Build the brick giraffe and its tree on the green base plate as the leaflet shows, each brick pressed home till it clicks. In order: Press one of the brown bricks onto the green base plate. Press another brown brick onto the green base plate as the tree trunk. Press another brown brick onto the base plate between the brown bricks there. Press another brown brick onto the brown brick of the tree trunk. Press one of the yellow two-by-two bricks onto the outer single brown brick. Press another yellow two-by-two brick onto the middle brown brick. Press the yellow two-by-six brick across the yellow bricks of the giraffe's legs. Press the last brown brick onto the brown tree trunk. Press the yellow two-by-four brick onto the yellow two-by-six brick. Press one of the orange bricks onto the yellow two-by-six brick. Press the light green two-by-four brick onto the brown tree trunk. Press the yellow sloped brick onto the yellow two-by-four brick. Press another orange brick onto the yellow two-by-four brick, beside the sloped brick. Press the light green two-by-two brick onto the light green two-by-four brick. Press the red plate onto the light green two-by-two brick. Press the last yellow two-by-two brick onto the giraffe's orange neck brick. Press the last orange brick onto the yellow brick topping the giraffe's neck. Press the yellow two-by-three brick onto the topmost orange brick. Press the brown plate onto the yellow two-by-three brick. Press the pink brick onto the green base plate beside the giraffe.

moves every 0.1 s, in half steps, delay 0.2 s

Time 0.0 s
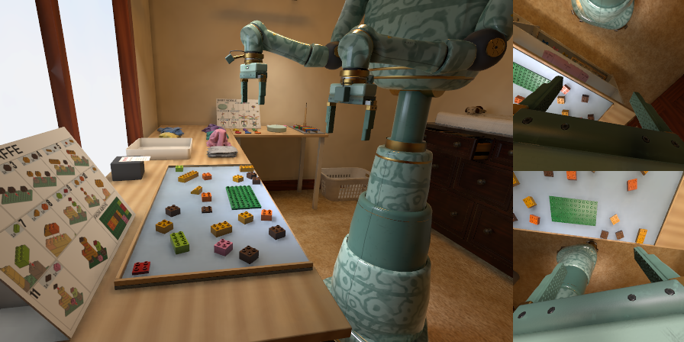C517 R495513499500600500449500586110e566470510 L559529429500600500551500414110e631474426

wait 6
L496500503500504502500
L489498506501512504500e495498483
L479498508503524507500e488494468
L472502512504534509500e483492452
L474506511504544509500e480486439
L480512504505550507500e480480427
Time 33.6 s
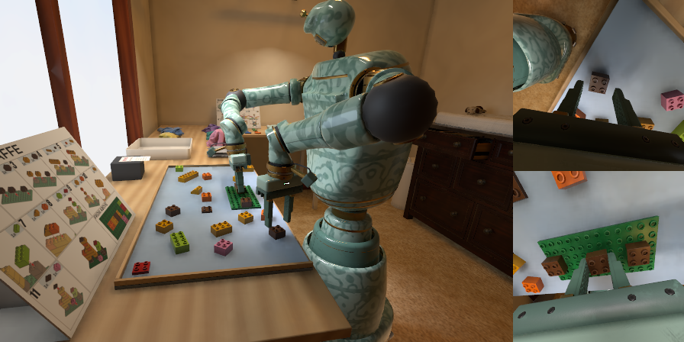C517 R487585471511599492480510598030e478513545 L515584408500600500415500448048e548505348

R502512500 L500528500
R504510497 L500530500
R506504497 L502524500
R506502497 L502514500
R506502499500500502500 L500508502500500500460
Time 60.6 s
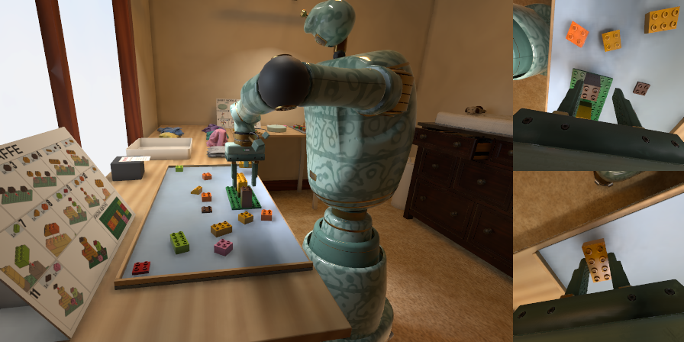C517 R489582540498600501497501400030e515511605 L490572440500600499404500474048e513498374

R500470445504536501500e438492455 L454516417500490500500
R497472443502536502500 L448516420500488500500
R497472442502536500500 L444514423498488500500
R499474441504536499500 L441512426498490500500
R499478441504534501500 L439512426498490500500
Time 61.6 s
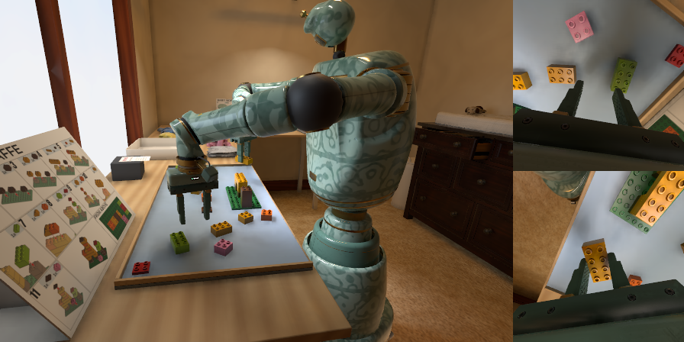C517 R487568507500600509435507424030e485504574 L460581398501600500411501455048e522506365

R500494437502534500500 L482512481
R500496437502534500500
R500496437502534498500
R500500437502536498500 L500498502500498500500
R498504437502536500500
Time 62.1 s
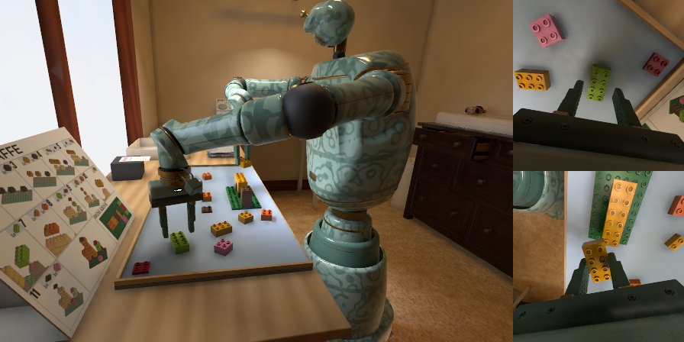C517 R487567490504599510414509450030e478500555 L456584393500600500411500454048e520508367

R500506439502534500500 L500500502
R502514445502530498500
R499522453502526498500
R499516476500514500500
R501504494
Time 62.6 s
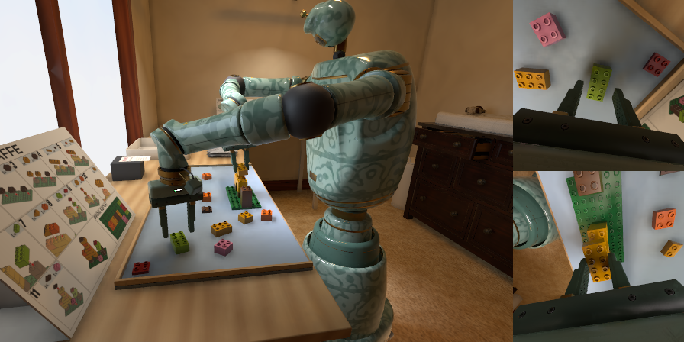C517 R487570474510599511403512479030e477500538 L456584393501600500412500453048e520508367

hold
R502498500500500500500
hold
R500500502
R500506502498500500500
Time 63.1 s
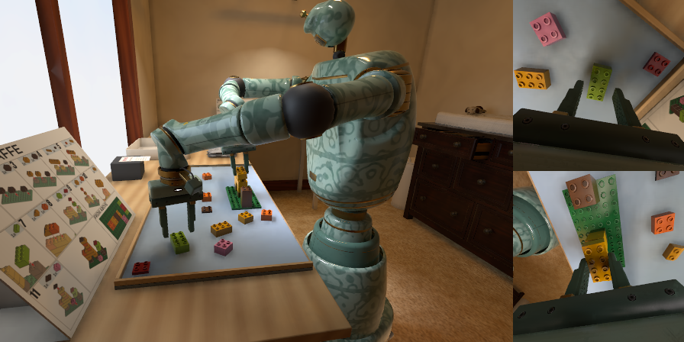C517 R487571473509599510403511480030e477501538 L456584393501600500412500453048e520508367

R500512502
R503510504
R505504507
R505502507
R503502507498500502500
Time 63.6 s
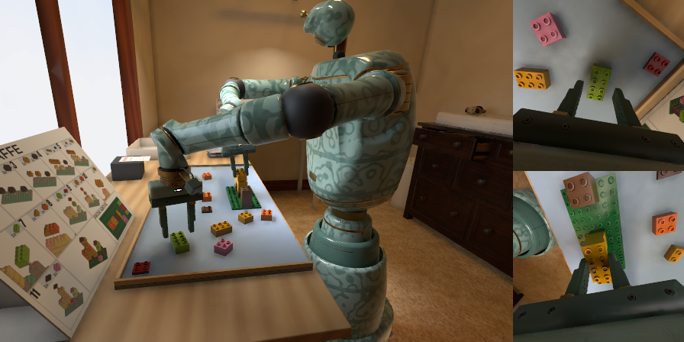C517 R487572473509599509403511480030e477502539 L456584393501600500412500453048e520508367

R503504504490500510500
R502508502481500520500
R502510500487500515500
R500512500
R500518498
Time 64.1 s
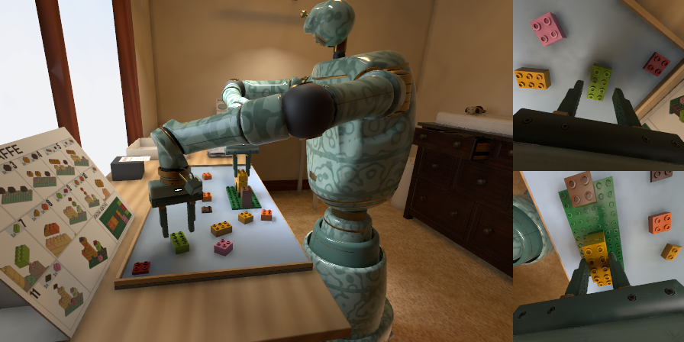C517 R487573474499600500402499480030e477503544 L456584393501600500412500453048e520508367

R500524500
hold
hold
R500510500
R500502500500500500518
R500500500
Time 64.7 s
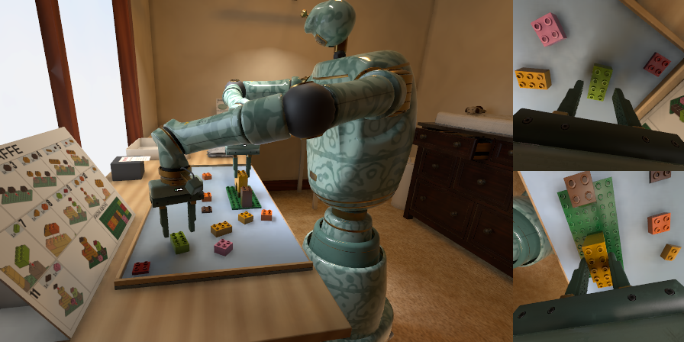C517 R487574474499600500402499480030e477504544 L456584393501600500412500453048e520509367

hold
hold
hold
hold
R498466498e500484502
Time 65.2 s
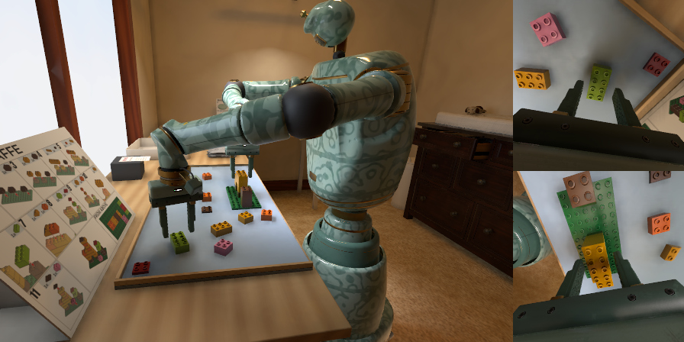C517 R487574474499600500402499480048e477504544 L456584393501600500412500453048e520508367

R489436496500498500500
R460448485
R434482472500498500500
R418514467500496500500
R416538467500496500500
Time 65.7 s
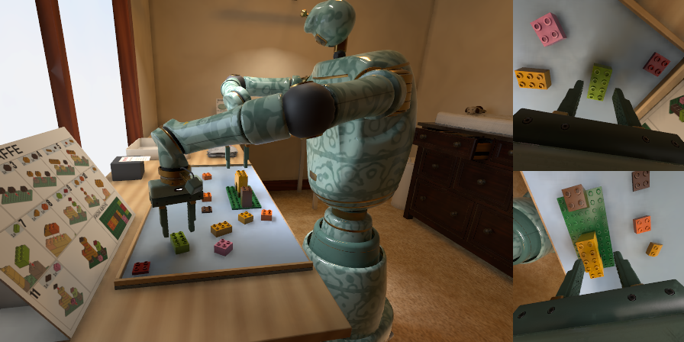C517 R479565471499600500402499479048e477499542 L456584393501600500412500453048e520508367

R421550468
R429556471498496502500
R451560481
R476558490
R493534497
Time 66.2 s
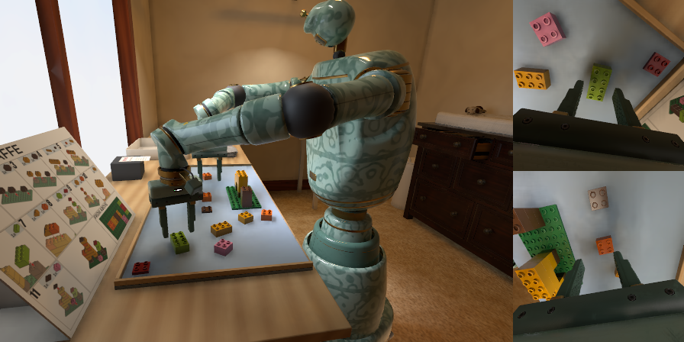C517 R459578463500600500403500475048e478511532 L456584393501600500412500453048e520508367

R500512500
hold
hold
R500514500 L500514500
R500528500500498500500 L500528500
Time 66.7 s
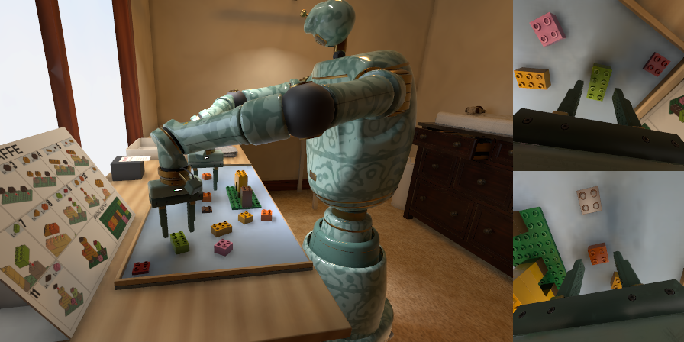C517 R458582463499600500403499475048e478514531 L456584393501600500412500453048e520508367

R500532500 L500532500
R502524500500500500500 L500524500
R502514500 L502514502
R502508500 L502506500
hold
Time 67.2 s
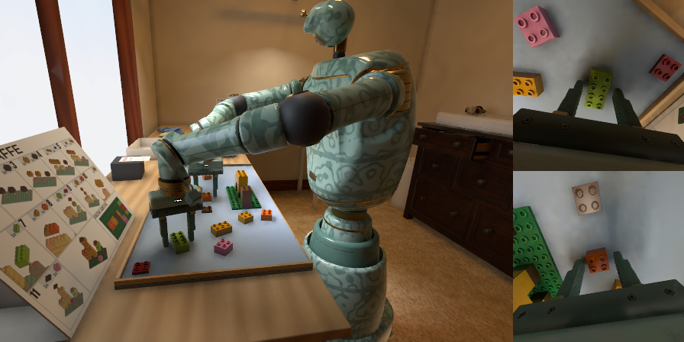C517 R458589463499600500403499475048e479518530 L455591393501600500412501453048e519512368

hold
R502498500500500500460 L500498502500502500460
R502498502500500500460 L500498502500502500460
R500498502500500500469 L502500500500500500466
R500498500 L502500500
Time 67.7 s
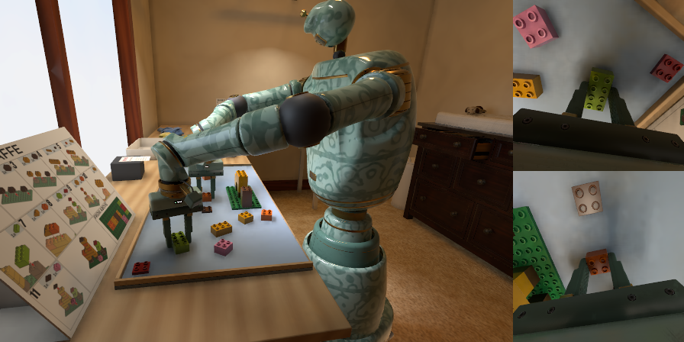C517 R458590463499600500403499475031e479518530 L455591393501600500411501454031e519512369

hold
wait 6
R502498502
hold
hold
hold
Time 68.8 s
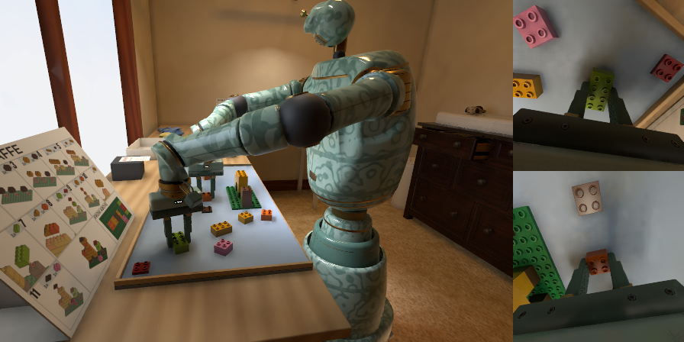C517 R458589463499600500403499475030e479518530 L455591393501600500411500454030e519512368

R500468502
R501436506
R501416516497502496500
R501410526497502494500
R504408534499502494500
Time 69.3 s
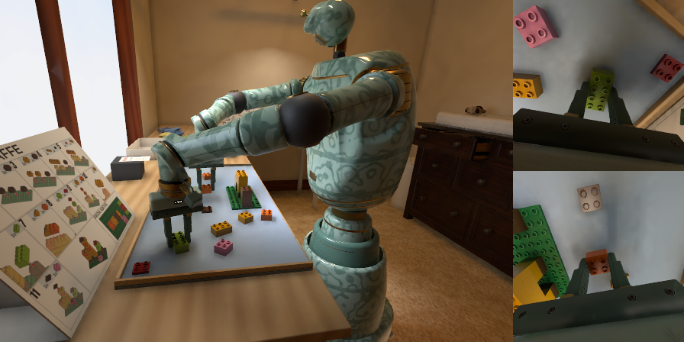C517 R458578464500600499403500475030e478512534 L455591393501600500411501454030e519512369

R510412541499502494500
R522414543497502494500
R537418544497502494500
R551424541499502494500
R561434539499502494500
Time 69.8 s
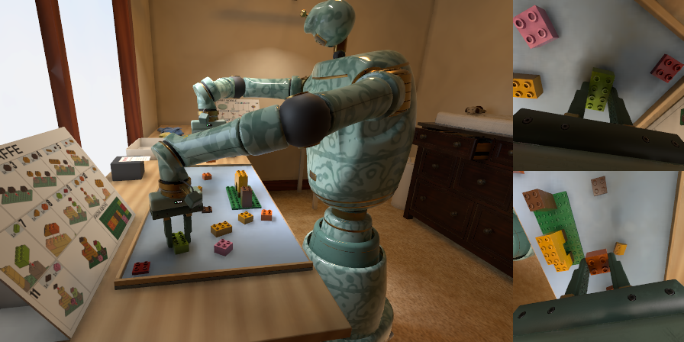C517 R463554475504600496403503477030e477497548 L455591393501600500411500454030e519512368

R571456539499500494500
R573484539499500494500
R559530531499502494500
R541570521499502494500
R524588510497502494500
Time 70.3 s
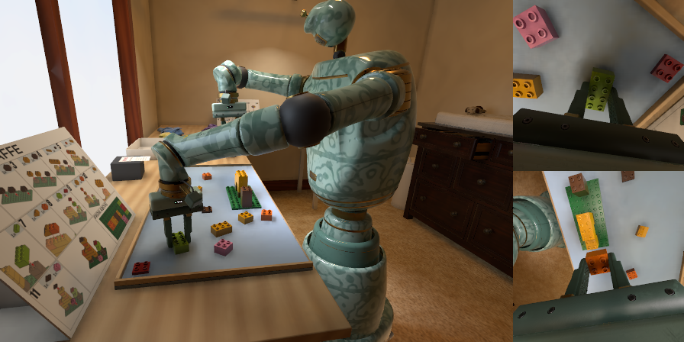C517 R480547485507600494403506478030e480491561 L456591393501600500411500454030e519512369

R513588506497502494500
R507576503497502496500
R504558501
R502532500
hold
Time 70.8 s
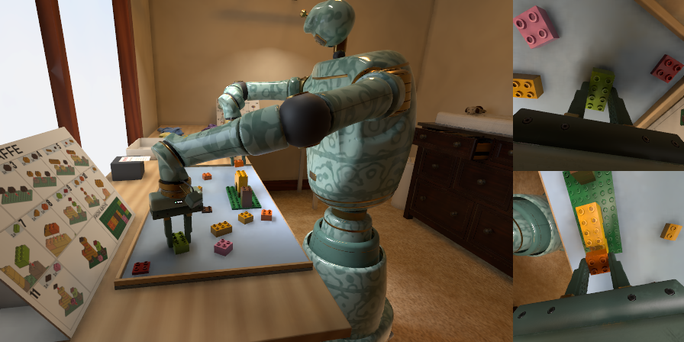C517 R484569487512599492403510479030e481506563 L456591393501600500411501454030e519512368

hold
hold
R502506500
R502512500
R504510499
R506504497
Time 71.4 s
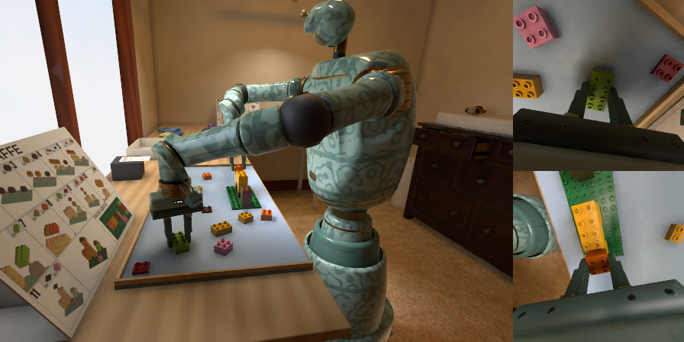C517 R484572486511599492403509479030e481508563 L456591393501600500411501454030e519512368

R507502497
R506502497500500502500
R504502499509500513500
R500504500515500524500
R500506500512500518500
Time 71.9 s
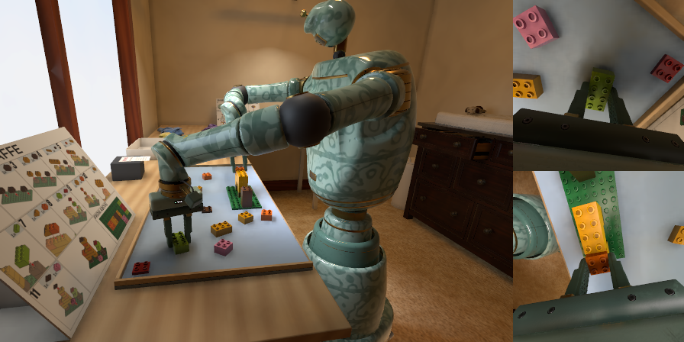C517 R485573486507600494402506480030e480508560 L455591393501600500411501453030e519512368

R498510502
R498514502
R498516502
hold
hold
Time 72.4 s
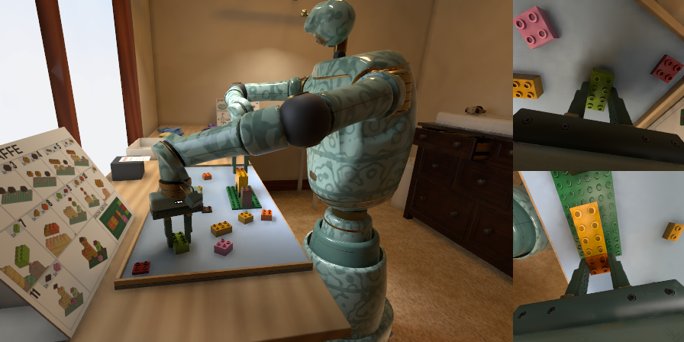C517 R485574486499600499402499480030e479506557 L456591393501600500411500454030e519512369

R500506502
R500500502500500500510
R500500502500500500509
R500498500
hold
hold
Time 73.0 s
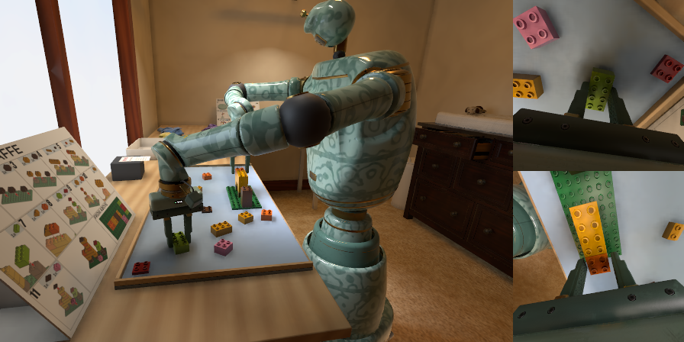C517 R485574486499600500402499480039e479506557 L456591393501600500411501454030e519512368

hold
R498474500500492500500 L509482513500510500500e501482496
R494450499500482500503 L517464523498522500500
R485446497500474500500 L522460530498530498500
R475460495500468500504 L525468534499534496500
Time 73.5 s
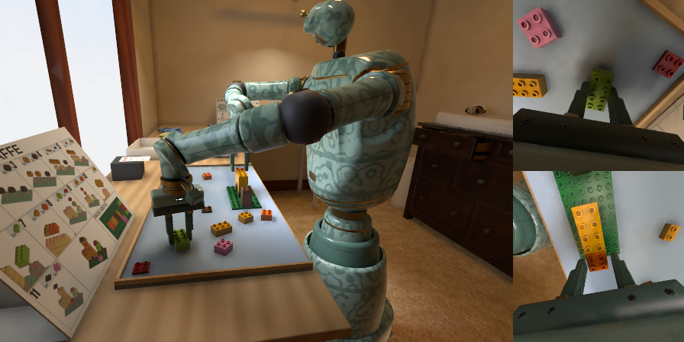C517 R484568486499600500404499474041e479502557 L457587396500600499408500461030e520509367

R460482493500464500500 L523472536499536496500
R454502493500464500500 L525472536499536496500
R453516491500464500500 L525472536499536496500
R453522491500464502503 L525474536498536498500
R454524493500464502500 L526476538498534498500
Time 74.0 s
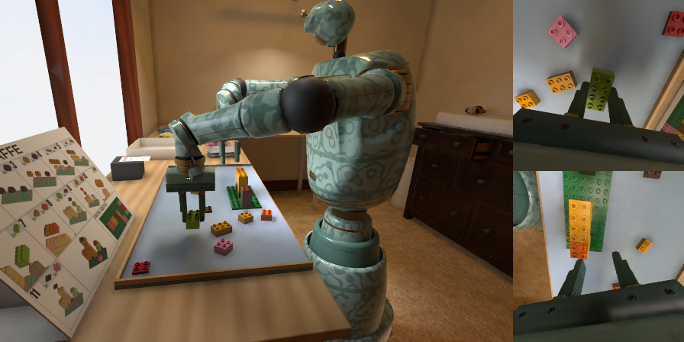C517 R474565484500600500417500444045e479503556 L464579405503600497400502494030e520505367

R455524490498464500500 L526476538499534496500
R455524490498464500500 L526476538499536496500
R453524491500464502500 L526478538498536498500
R456524492500464502500 L528480539498534498500
R455524490498464502500 L528482539498534498500
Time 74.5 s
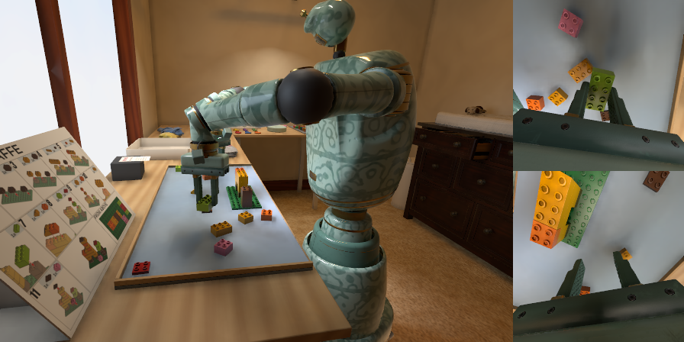C517 R461572481500600500442500419048e478511551 L470573415503600494404504527030e519502368

R455524490498464502500 L528484539498536498500
R458526492500464502500 L528486541498536498500
R462532493500466502500 L528488541498536498500
R470534494498472502500 L528490541498534498500
R483522497498484502500 L528492541498534500500
